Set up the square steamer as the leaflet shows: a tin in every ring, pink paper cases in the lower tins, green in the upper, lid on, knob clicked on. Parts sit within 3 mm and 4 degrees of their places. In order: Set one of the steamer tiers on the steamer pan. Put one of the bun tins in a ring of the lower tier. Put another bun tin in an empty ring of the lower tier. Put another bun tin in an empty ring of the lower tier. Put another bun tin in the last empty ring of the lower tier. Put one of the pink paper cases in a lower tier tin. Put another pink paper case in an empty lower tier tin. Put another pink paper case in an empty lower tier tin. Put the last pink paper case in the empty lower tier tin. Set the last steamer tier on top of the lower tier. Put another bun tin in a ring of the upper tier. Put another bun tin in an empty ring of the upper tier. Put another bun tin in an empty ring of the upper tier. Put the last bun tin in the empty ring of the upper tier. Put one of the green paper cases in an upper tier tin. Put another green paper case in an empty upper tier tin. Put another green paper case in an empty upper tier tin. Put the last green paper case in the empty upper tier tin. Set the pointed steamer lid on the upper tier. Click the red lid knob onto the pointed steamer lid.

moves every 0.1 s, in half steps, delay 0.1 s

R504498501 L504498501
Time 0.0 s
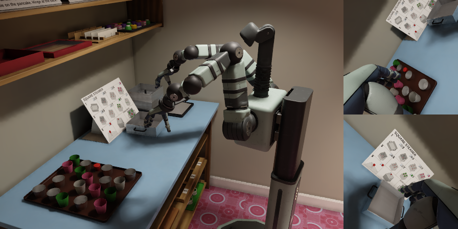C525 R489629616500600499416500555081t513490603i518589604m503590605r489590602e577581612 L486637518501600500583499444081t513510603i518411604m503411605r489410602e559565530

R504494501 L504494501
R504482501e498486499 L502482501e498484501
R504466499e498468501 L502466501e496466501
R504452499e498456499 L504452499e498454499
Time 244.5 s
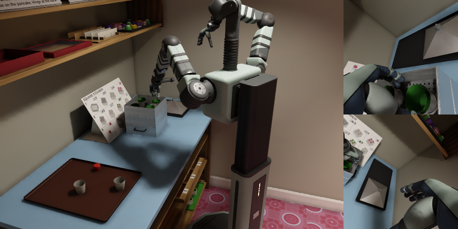C525 R548584672500600499434500575081t513490603i518589604m503590605r489590602e626552650 L474663674500600500541500409058t513496605i520425605m506426606r491466555e500569598

L498526499e476522505
L498532499e479526508
L498528501
L500516500
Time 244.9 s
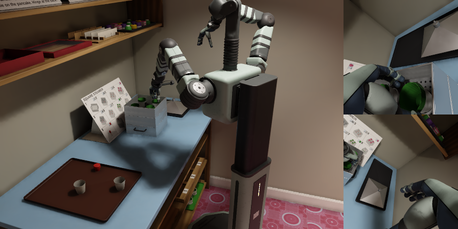C525 R548584673500600499434500575081t513490603i518589604m503590605r489590602e626552650 L474669675500600500541500409058t513496605i520425605m506426606r491466555e496573599

L501506496
hold
Lt500499500i500502500m500502500
Lt500496500i500505500m500505500
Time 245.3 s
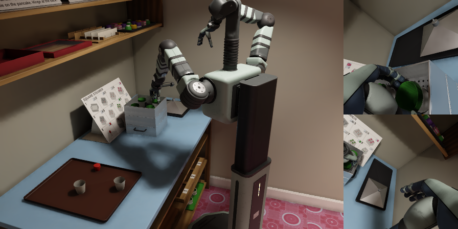C525 R548584672500600499434500575081t513490603i518589604m503590605r489590602e626552650 L474670674500600500541500409057t513496605i520425605m506426606r491466555e496574600

hold
Lt500496500i500505500m500505500
Lt500496500
Lt500498500i500501500m500502499
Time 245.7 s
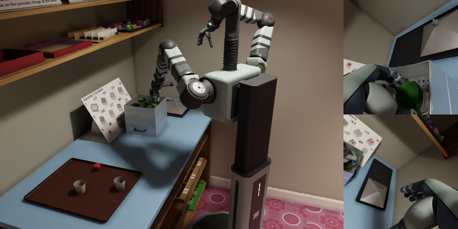C525 R548584673500600499434500575081t513490603i518589604m503590605r489590602e626552650 L474670674500600500541500409048t513492605i520431605m505431606r491466555e496574600

Lt500493500i499504500m500504499r500500499
Lt500489499i499506500m500506499r500500497
L501498498t500487499m500507499
L502498501t501488498i500506499m500507499
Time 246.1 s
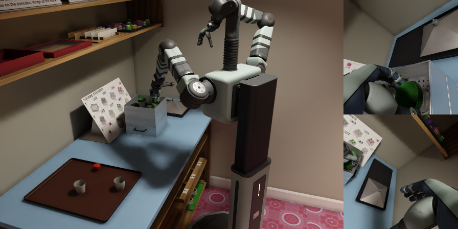C525 R548584672500600499434500575081t513490603i518589604m503590605r489590602e626552650 L474670674500600500541500409043t513489605i520433606m505433605r491466553e496574600

Lt501491499i500505499m500506499r500500498
L502500499t500494499i500503499m500504499r500500498
Lt500496500i500502500m500503500
L501498498t500498500i500501500m500501500r500500501
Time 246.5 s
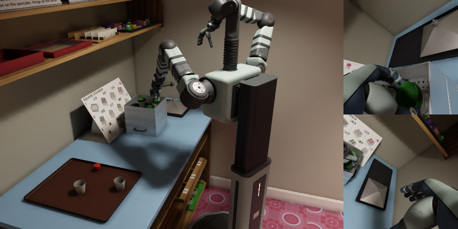C525 R548584673500600499434500575081t513490603i518589604m503590605r489590602e626552650 L474670675500600500541500409043t513489604i520434605m505434605r491466551e496574600

Lt500499500i500499500m500499500
Lt500499500
Lt500501500i500499500m500499500
Li500499500m500499500
Lt500503500i500497500m500497500
Lt500504500i500495500m500495500r500500501
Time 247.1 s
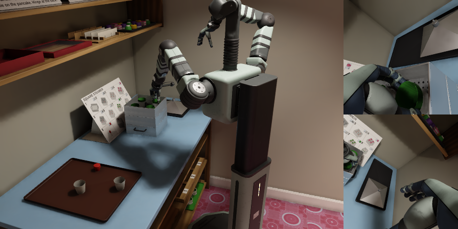C525 R548584673500600499434500575081t513490603i518589604m503590605r489590602e626552650 L474670675500600500541500409047t513491605i520432605m506432605r491466552e496574600

Lt500503500m500496500r500500502
Lt500501500r500500502
Lr500500502
hold
hold
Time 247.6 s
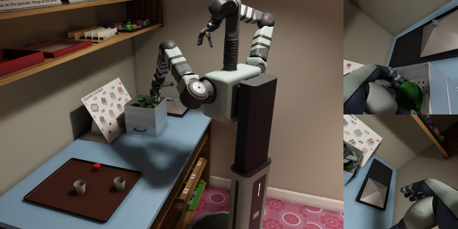C525 R548584673500600499434500575081t513490603i518589604m503590605r489590602e626552650 L474670675500600500541500409054t513494605i520427605m506427605r491466555e496574600

L499476496t500502500i500498500m500498500
L495452496t500499500i500502500m500502500
L467444499500504500500t500495500i499506500m500505500
L438454499500506500500t500496500
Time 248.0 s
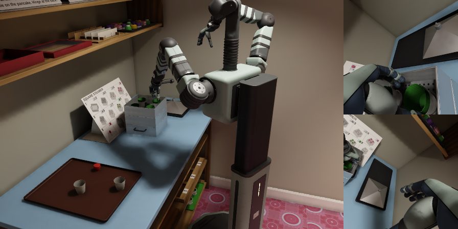C525 R548584673500600499434500575081t513490603i518589604m503590605r489590602e626552650 L473664675500600500541500409054t513494605i520428605m506428605r491466555e497571598

L420470498500506500500t500496500i500505500m500505500
L421486498500506500500t500496500i500504500m500505500
L436494498500506500500t500496500
L454496499
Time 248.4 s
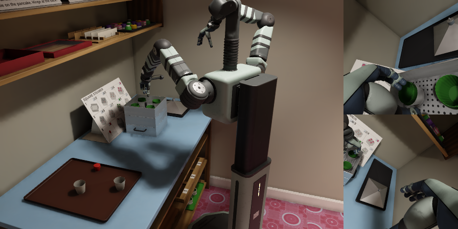C525 R547584672500600499434500575081t513490603i518589604m503590605r489590602e626552650 L457659675500600500537500407042t513489605i520435605m506434605r491466555e490572595

L478494498t501486498i499507499m500507498r500500499
Lt500499500i500501500m500501500r500500501
Li500498500m500498500
Lr500500501
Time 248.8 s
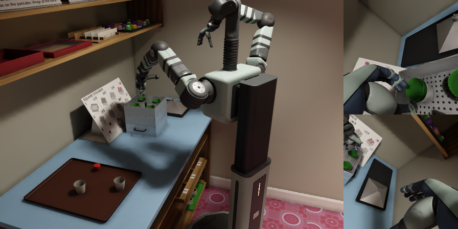C525 R548584672500600499434500575081t513490603i518589604m503590605r489590602e626552650 L453658675500600500536500407034t513484604i519437605m506437605r491466556e487574594

B501499499
B505493492
L501500498 B512482479
B520469465
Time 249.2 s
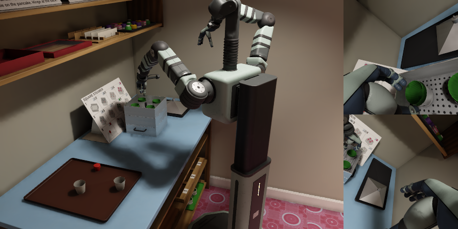C525 R549584674500600500435500576081t513490603i518589604m503590605r489590602e627552651 L455658678500600500534500406038t513486605i520435605m506435605r491466556e487574596

B527458453
B531451447
B531450445
B528455450
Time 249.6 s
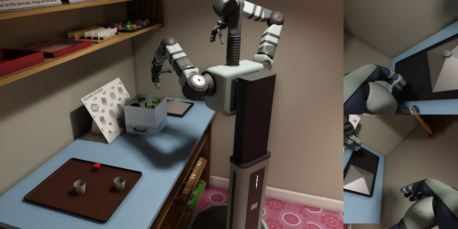C525 R571585699500600499446501584081t513490603i518589604m503590605r489590602e643552662 L478659715500600500521500402039t513486605i520435605m506435605r491466556e498575626

B524463457
B517474470
B508488486
hold
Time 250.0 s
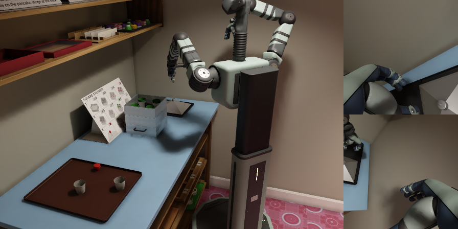C525 R592584714499600499455500589081t513490603i518589604m503590605r489590602e660551670 L501658741499600500510500401039t513486605i520435605m506435605r491466556e511574652

hold
hold
hold
hold
